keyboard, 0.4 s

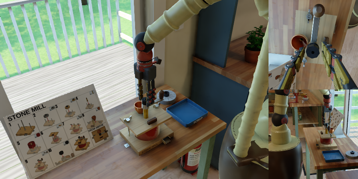R 19 653 878, 0 100 0, 70 0 -72, 46. Camera 892, -3 56 83, 100 5 0

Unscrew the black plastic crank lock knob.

> a1 r1 e48
